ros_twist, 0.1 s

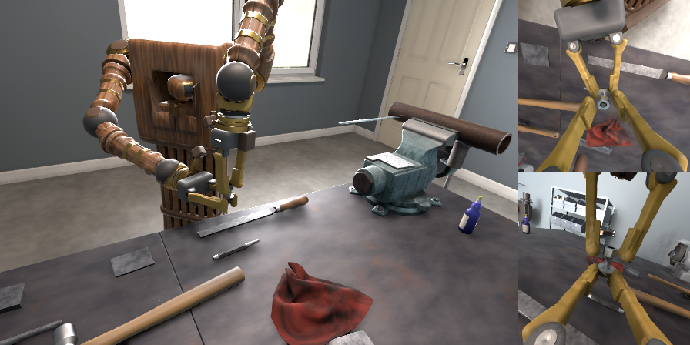R 485 324 99, 40 92 2, 92 -40 2, 15. L 484 330 146, 8 -1 -100, -95 30 -8, 27. Camera 1008 523 457, -87 -22 -45, -27 96 6

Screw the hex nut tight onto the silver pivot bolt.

right_twist: {linear: {x: 0.000, y: 0.000, z: 0.000}, angular: {x: 0.00, y: 0.00, z: 0.00}}
right_gripper: {position: 0.000}
left_twist: {linear: {x: -0.005, y: -0.002, z: 0.001}, angular: {x: 0.04, y: 0.01, z: -0.38}}
left_gripper: {position: 0.015}
